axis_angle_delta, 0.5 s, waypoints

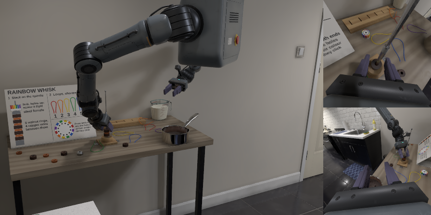R 288 -250 246, 7 96 -29, 100 -5 7, 43. L 524 -4 80, 10 -73 -68, -99 -14 0, 43. Base. Camera -413 1264 617, 43 -86 -26, -89 -45 2

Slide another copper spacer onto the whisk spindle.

right position: 0.0 0.1 -0.1; rotation: -0.94 0.16 -0.30 0.9
left position: 0.4 5.8 1.0; rotation: 0.23 -0.61 0.76 0.2
base: 0.0 0.0 0.0
